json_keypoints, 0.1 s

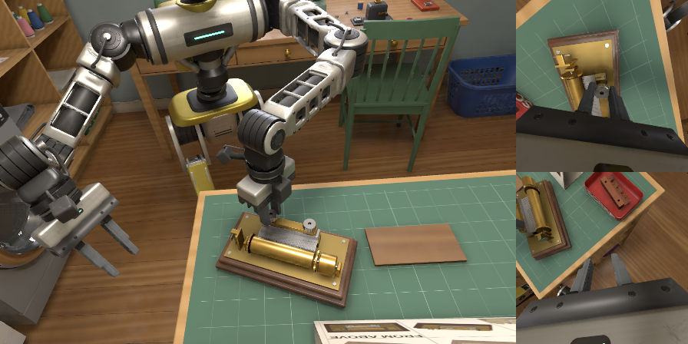R 530 -299 961, 38 32 -87, 65 -76 0, 35. L 502 -21 895, 0 0 -100, -47 88 0, 25. Base. Camera 890 -144 1413, -69 19 -70, 36 93 -10
{"right": {"points": [485.0, -337.6, 1065.2, 512.7, -278.0, 961.2, 547.9, -319.6, 961.0]}, "left": {"points": [502.3, -20.9, 1015.4, 491.5, -1.6, 895.4, 512.3, -41.1, 895.4]}, "base": [0.0, 0.0, 0.000]}

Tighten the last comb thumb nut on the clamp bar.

{"right": {"points": [485.0, -337.3, 1065.3, 512.7, -277.7, 961.2, 548.0, -319.4, 961.0]}, "left": {"points": [502.8, -19.5, 1015.4, 503.0, -2.9, 895.4, 502.3, -36.0, 895.4]}}
